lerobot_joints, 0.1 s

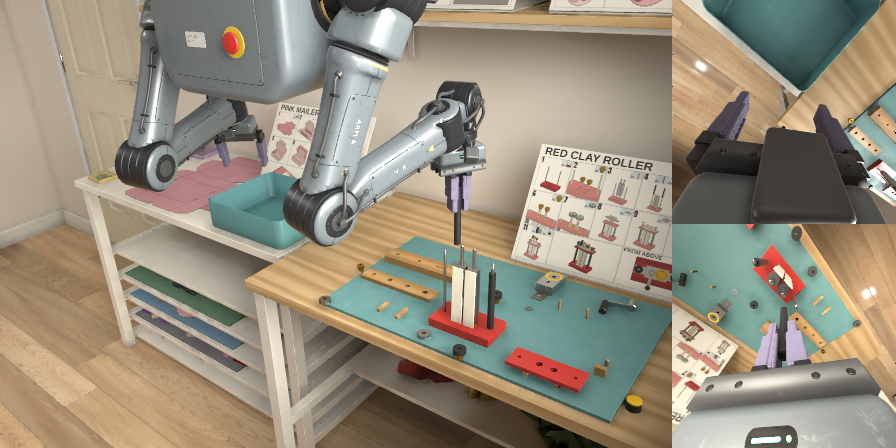R joints -25 -10 6 137 -18 -112 -49, 272 -237 280, 0 0 -100, -83 55 -1, 13. L joints -31 -3 14 137 41 -91 -24, 255 382 266, 23 12 -97, 49 -87 1, 94. Torso joints 722. Base. Camera -712 -811 783, 66 61 -43, 65 -76 -7
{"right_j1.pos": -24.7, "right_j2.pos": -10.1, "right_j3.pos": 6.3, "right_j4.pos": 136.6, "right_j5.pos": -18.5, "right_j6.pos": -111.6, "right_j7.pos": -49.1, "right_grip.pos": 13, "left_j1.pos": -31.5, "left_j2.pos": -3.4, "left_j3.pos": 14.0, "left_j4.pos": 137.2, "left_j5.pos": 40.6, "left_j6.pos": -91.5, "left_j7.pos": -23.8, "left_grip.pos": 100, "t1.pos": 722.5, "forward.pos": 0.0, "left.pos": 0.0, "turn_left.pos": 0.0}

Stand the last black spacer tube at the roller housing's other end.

{"right_j1.pos": -28.1, "right_j2.pos": -10.1, "right_j3.pos": 3.8, "right_j4.pos": 138.8, "right_j5.pos": -20.7, "right_j6.pos": -111.1, "right_j7.pos": -48.8, "right_grip.pos": 0, "left_j1.pos": -31.4, "left_j2.pos": -3.4, "left_j3.pos": 13.9, "left_j4.pos": 137.2, "left_j5.pos": 40.6, "left_j6.pos": -91.4, "left_j7.pos": -23.8, "left_grip.pos": 100, "t1.pos": 722.7, "forward.pos": 0.0, "left.pos": 0.2, "turn_left.pos": 0.0}
